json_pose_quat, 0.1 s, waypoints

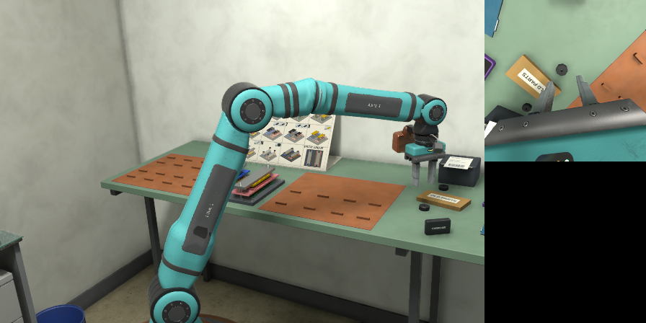R 427 -713 96, 0 1 -100, -50 86 1, 42. Base. Camera -1101 -532 683, 92 23 -32, 22 -97 -7
{"arm": {"position": [0.427, -0.713, 0.096], "rotation": [0.001, 0.260, -0.966, -0.005], "gripper": 0.042}, "base": [0.000, 0.000, 0.000]}

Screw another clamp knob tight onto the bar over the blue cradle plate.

{"arm": {"position": [0.425, -0.726, 0.068], "rotation": [0.001, 0.255, -0.967, -0.001]}, "base": [0.000, -0.001, 0.000]}
